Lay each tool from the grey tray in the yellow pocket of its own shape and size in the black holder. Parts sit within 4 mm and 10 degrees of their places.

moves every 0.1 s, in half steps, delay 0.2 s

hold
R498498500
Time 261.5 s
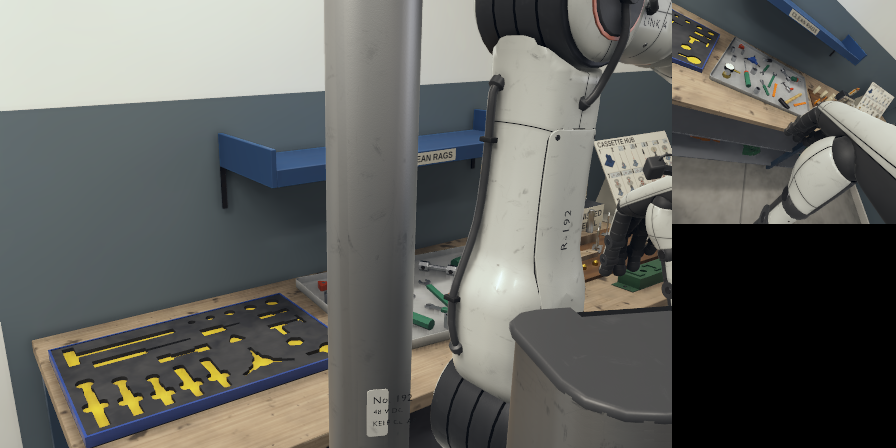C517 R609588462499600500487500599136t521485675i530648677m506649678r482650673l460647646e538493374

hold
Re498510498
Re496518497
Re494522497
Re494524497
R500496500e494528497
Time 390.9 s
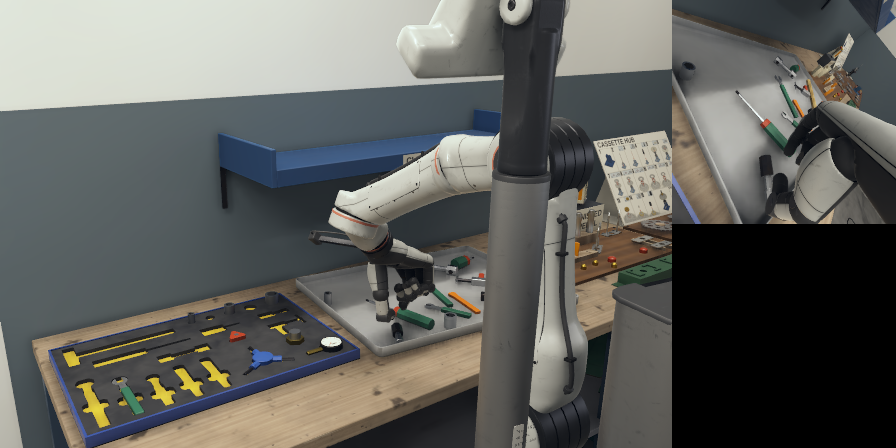C517 R530639546513599495560496580018t524539654i524594657m509562605r486557594l470555584e559537440

R501504498498544499500
R501504498498544499500
R503506499498544499500
R503508499497544501500
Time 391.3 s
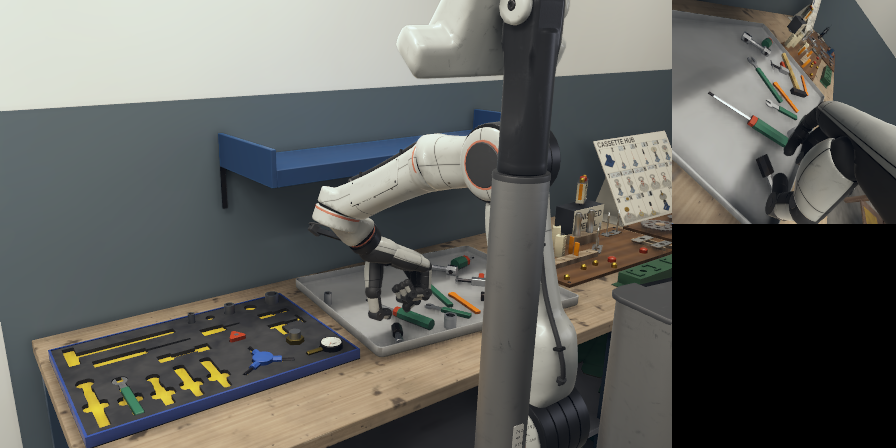C517 R530640546511599491583496555018t524539654i524594657m509562605r486557594l470555584e553539450

R503510499497542501500
R503512499497542501500
R501516498497538501500
R501518498498530499500
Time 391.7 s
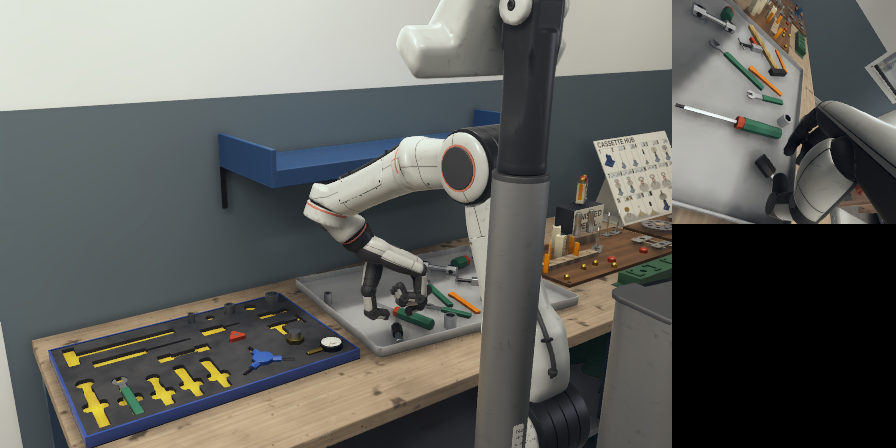C517 R530641546507599487597497525018t524539654i524594657m509562605r486557594l470555584e547542459

R503516499498520499500
R503514499500510500500
R501508498499504502500
hold
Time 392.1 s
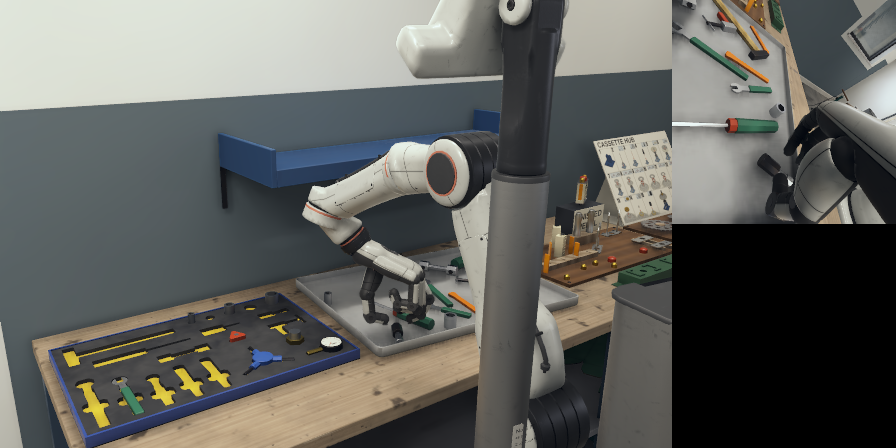C517 R530645546504599485600496504018t524539654i524594657m509562605r486557594l470555584e544545467

R503498499500500500500
hold
hold
R503510499
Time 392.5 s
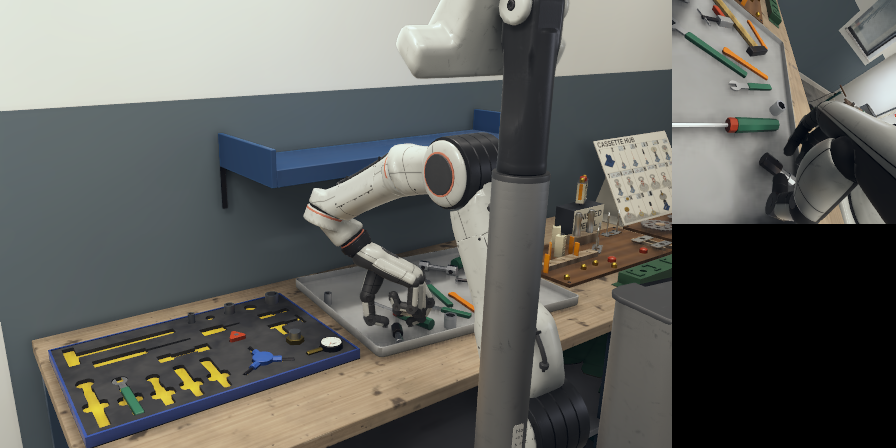C517 R530646546503599485600497500018t524539654i524594657m509562605r486557594l470555584e544546468

R502524501
R503526499500502500500
R503518499
R503510499
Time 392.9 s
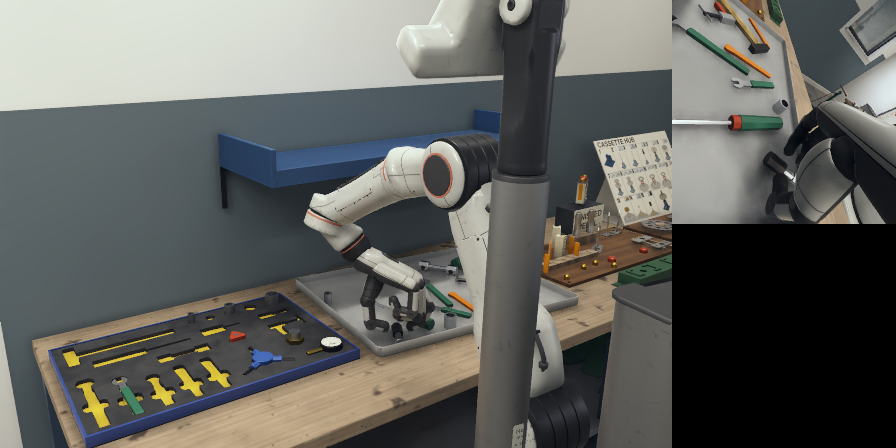C517 R530649546503599485600497500018t524539654i524594657m509562605r486557594l470555584e543546468

hold
R501498498
hold
Rt500502500i500498499
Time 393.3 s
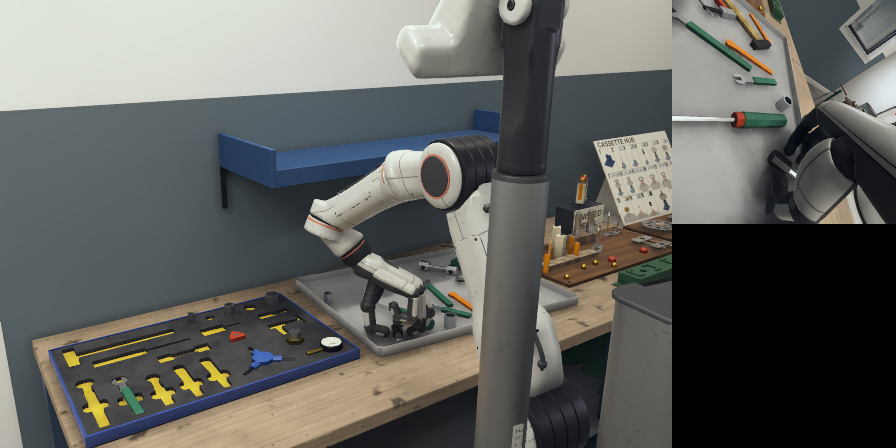C517 R530652546503599485600497499018t524539654i524594657m509562605r486557594l470555584e543547470

Rt500505500i500494500
hold
Ri501495500
Ri501494499
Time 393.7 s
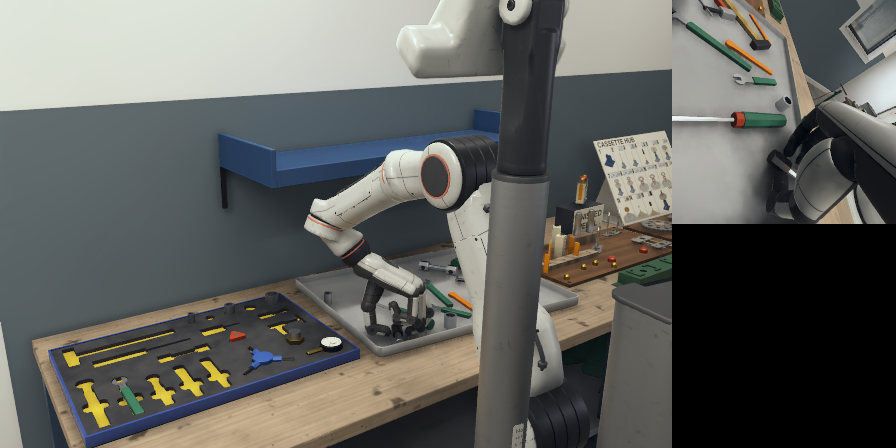C517 R530652546503599485600497500013t524542654i524591657m509562605r486557594l470555584e543547469

Rt500502500
Rt500503500i500495500
Rt500499500i500499500
Rt500502498i500497498m500500498r500500498l500500498
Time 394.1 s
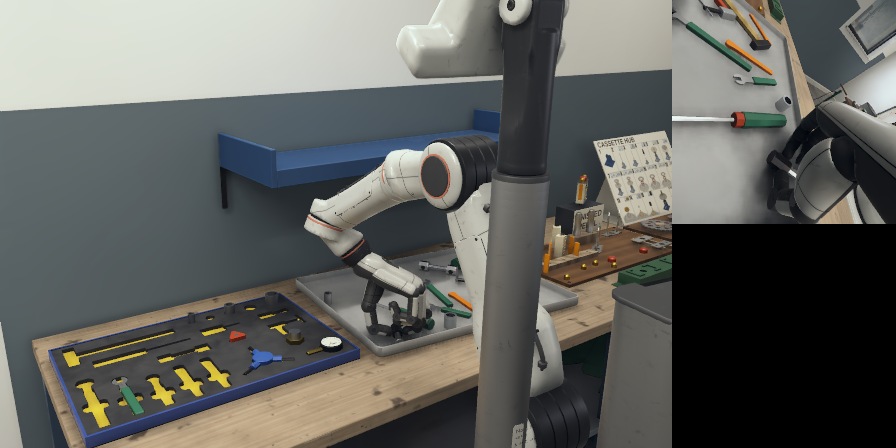C517 R530652546503599485600497500008t524544655i525585657m509562605r486557594l470555584e543547469

Rt501506497i501494496m500499495r500500496l501500496
Rt501508497i501493497r500500496
R501492498t501508497i501492497m500500495r500500496l501501496
R501484498m500500495r500500496l501501496
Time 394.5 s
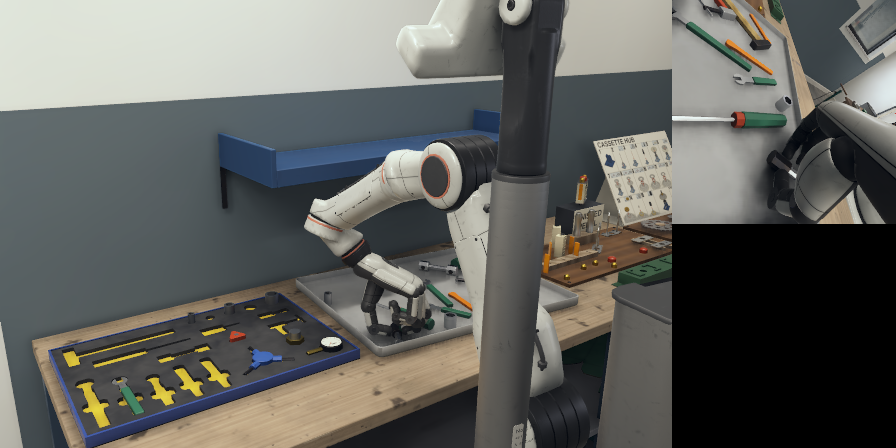C517 R530652546503599485600497500006t525545654i525584656m509561602r486557591l470556582e543547469

R503480499m500500496r500500496
R503482499t500508498m500500496r500501496l500501497
R501486498m500500496r500501496l500501497
R501492498m500500496r499501496l500501497
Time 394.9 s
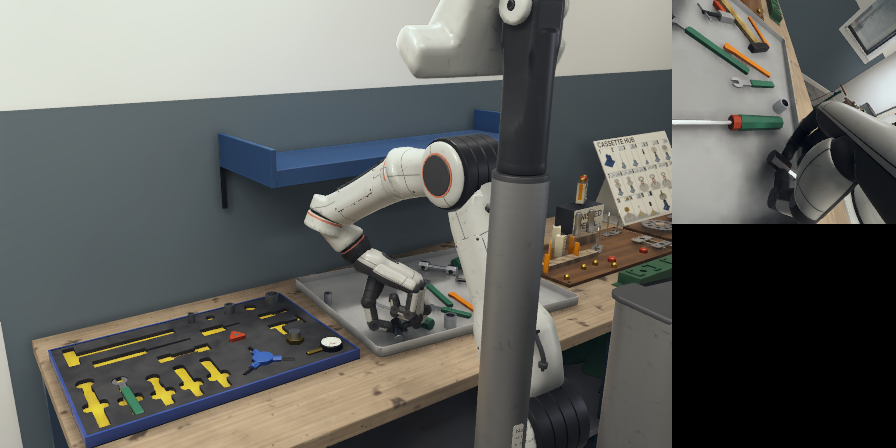C517 R530649546503599485600497500005t525546654i525583656m509561596r486557586l471557577e543546469

Rt501508497m500501497r499501497l500501497
hold
Rm500502498r500502498l500501499
hold
R500496500
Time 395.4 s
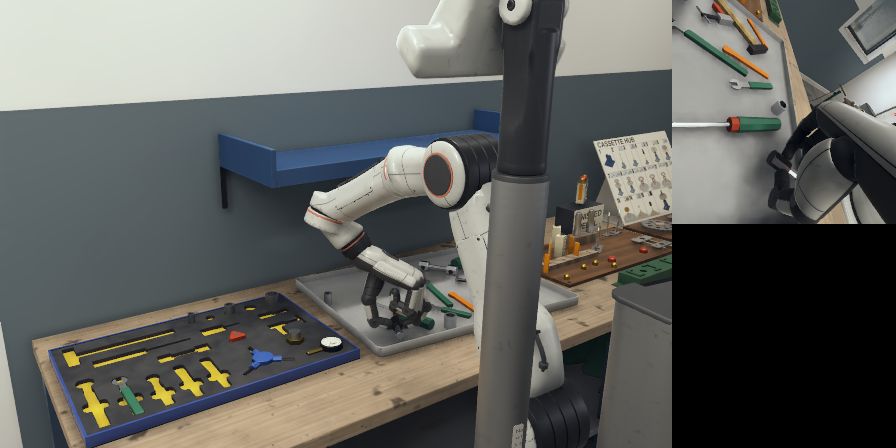C517 R530648546503599485600497500006t524546654i525584656m509563590r486558581l469559573e544546468

R495488502501494498500m500501499r499502499
R487480504500486500500
R476478508500478500500
R468482510500470500500
R460488511500464500500
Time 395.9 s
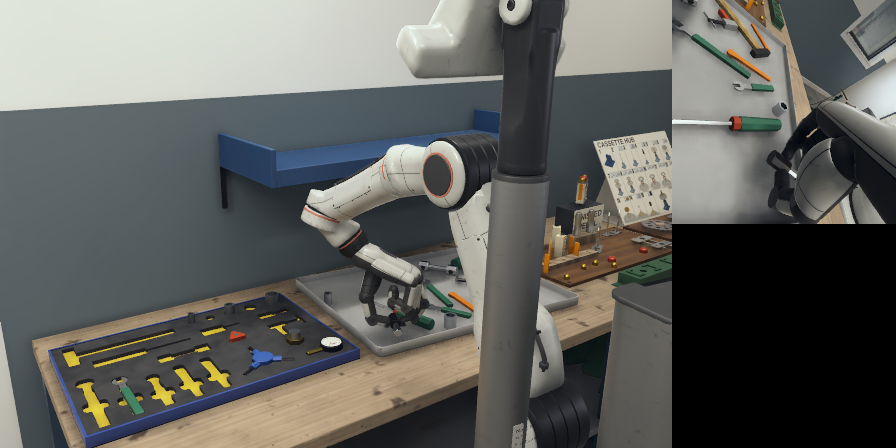C517 R529646546504599485600496503007t524546654i525584656m509564589r486560580l469559572e543546467

R458492512500464500500
R457494514500464500500
R459494515502462501500
R460496513501462503500
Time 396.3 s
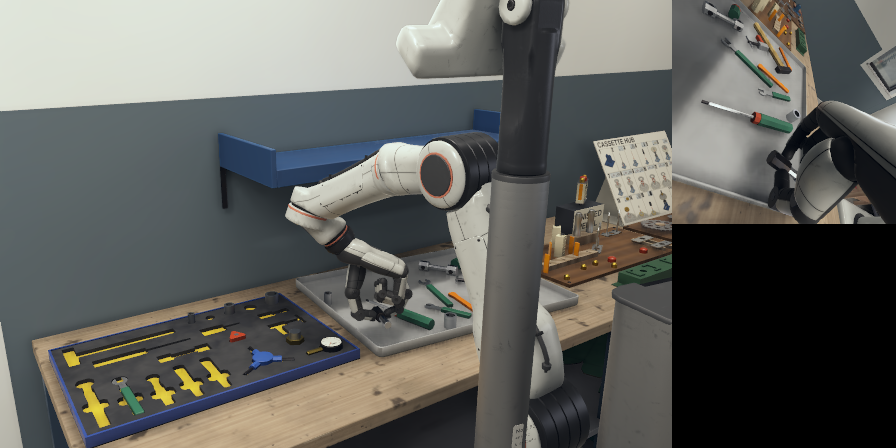C517 R520643549509599485596496529007t524546654i525584656m509564589r485561580l469559572e541545465

R460496511501464503500
R460496511502464501500
R458496512502462501500
R458496512501464503500
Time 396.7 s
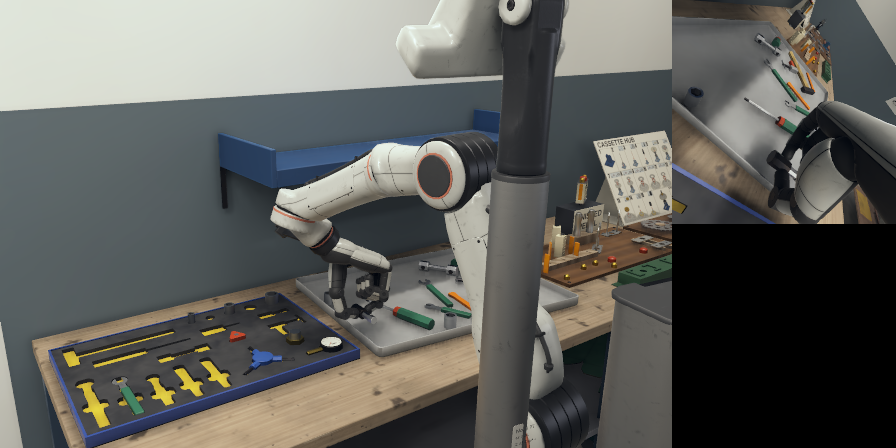C517 R511643553512599488584496554007t524546654i525584656m509564589r485561580l469559572e540545463

R460496513499464502500
R460496513502462501500
R460496511502462501500
R460496511501464503500
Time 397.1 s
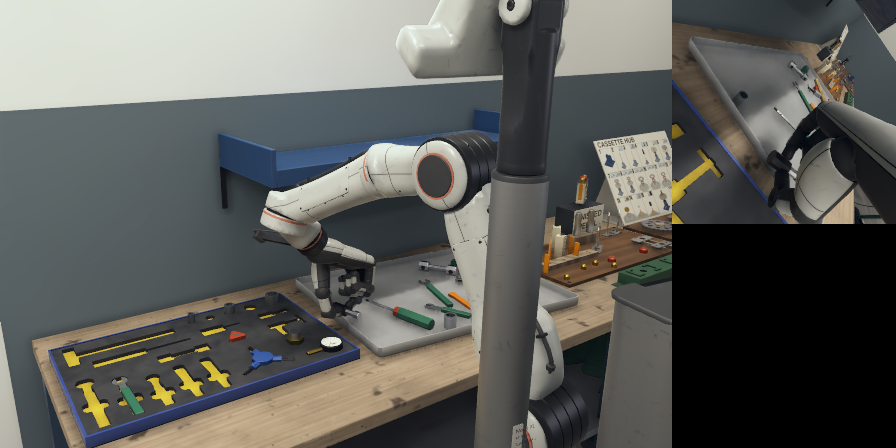C517 R502643556515598491565497576007t524546654i525584656m509564589r485561580l469559572e539544461

R460496513501464503500
R460496513501464503500
R462496512501464503500
R462496512502462501500
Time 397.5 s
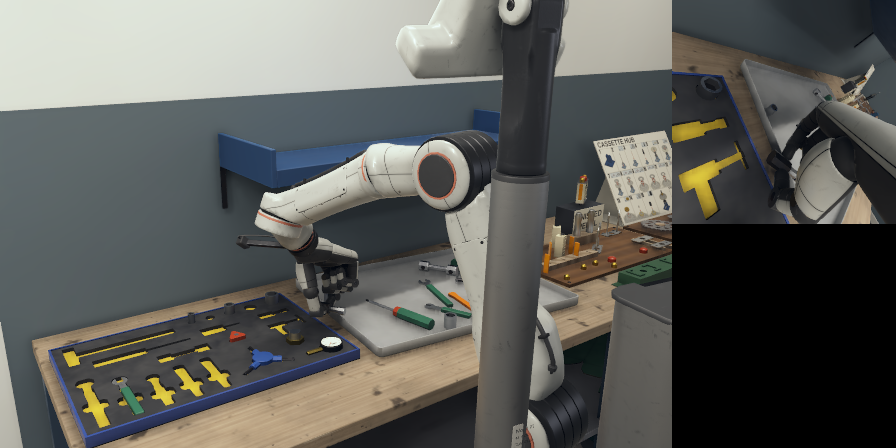C517 R493642559518598496542497591007t524546654i525584656m509564589r485561580l469559572e540544459

R462496512502462501500
R462496512501464503500
R461496514501464503500
R461496514501464503500
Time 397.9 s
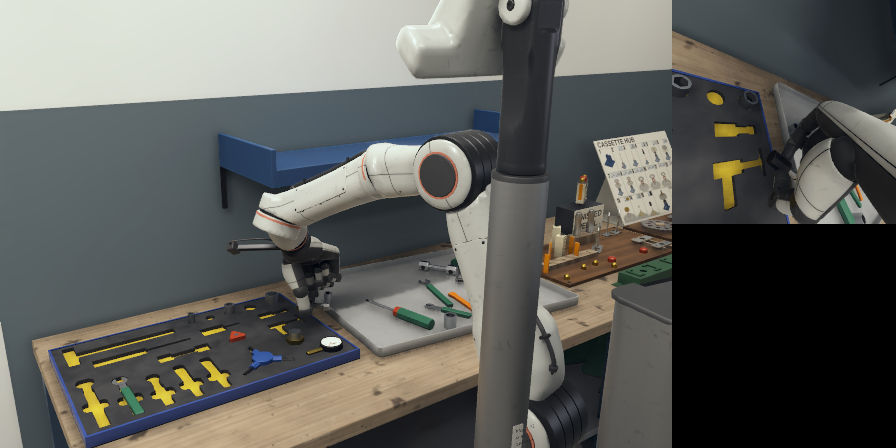C517 R484642562519598501514496599007t524546654i525584656m509564589r485561580l469559572e540544459

R462496512501464503500
R464496513501464503500
R464498513501464503500
R462500512501464503500
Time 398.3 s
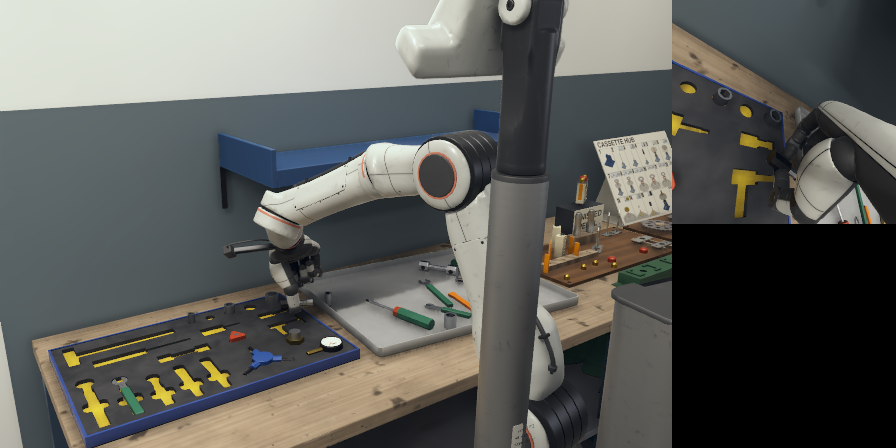C517 R474642565518598506486497599007t524546654i525584656m509564589r485561580l469559572e540544459

R464504513499464502500
R471508512499470502500
R479512510501478503500
R489510503501488503500
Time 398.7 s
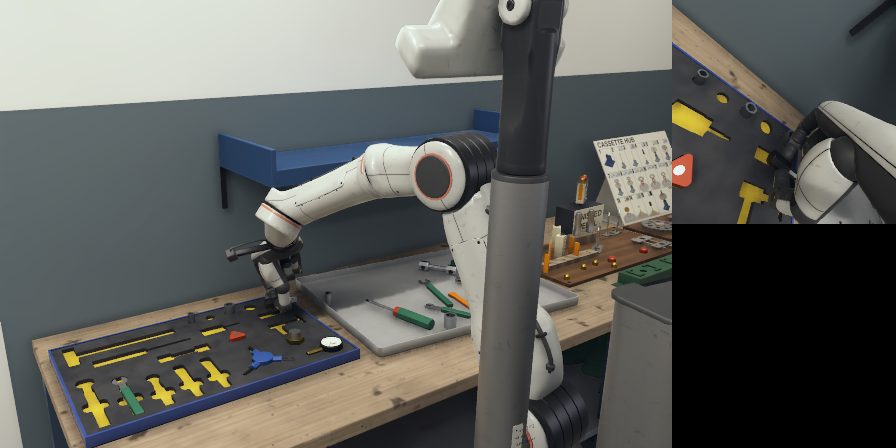C517 R466643568517598510463497593007t524546654i525584656m509564589r485561580l469559572e539545462

R497508501501494503500
hold
R503500499
hold
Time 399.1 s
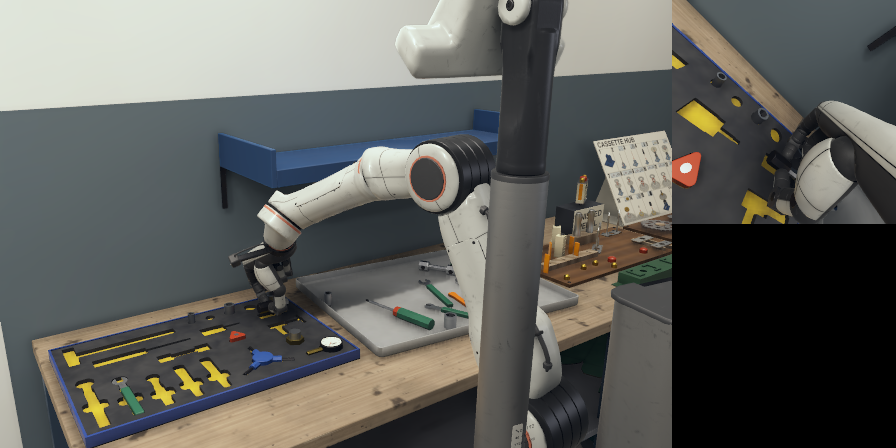C517 R462646570515598512450497586007t524546654i525584656m509564589r485561580l469559572e538546464

hold
R502500501499502502500
R504504502
R504506502
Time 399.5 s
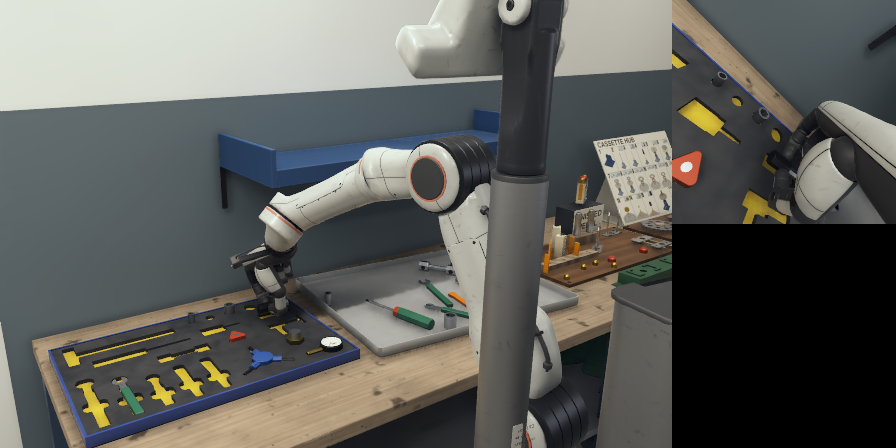C517 R462646570514598512450497586007t524546654i525584656m509564589r485561580l469559572e538546464

R502504501
R503504499
R503504499
hold
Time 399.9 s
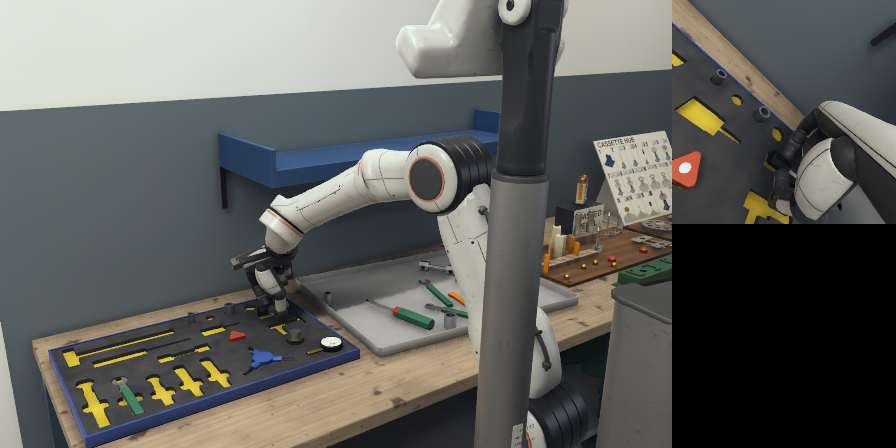C517 R462648570514598512450497587007t524546654i525584656m509564589r485561580l469559572e537546464

R501500498
hold
hold
hold
R503498499501500498500t501504499i501496499
